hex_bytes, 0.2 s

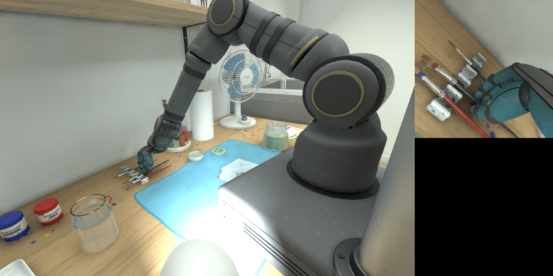R -235 353 580, -11 99 1, -77 -9 63, 7, tips 12 30 104, 20 49 105, 6 50 105. Base. Camera 1128, -2 39 92, 100 6 0

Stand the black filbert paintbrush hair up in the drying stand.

800800800800800800DB07FF7E8801800819800800819802800800800
